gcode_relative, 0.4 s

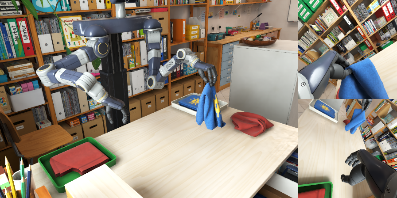R 430 -339 222, 0 0 -100, 48 88 0, 41, tips 15 19 125, 21 75 126, 4 74 125, -13 75 122, -28 77 109. L 612 138 315, 46 -1 -89, -89 2 -46, 0, tips 16 -40 125, 21 -53 126, 2 -48 126, -12 -47 122, -28 -49 109. Base. Camera 1251 -853 717, -70 61 -38, 67 74 -5

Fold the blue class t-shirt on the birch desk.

T1 G91 G1 X0.0 Y0.0 Z0.0 A0.0 B0.0 C0.0 S40.5
T2 G91 G1 X30.1 Y-36.1 Z-3.2 A-0.1 B-4.1 C0.0 S0.0
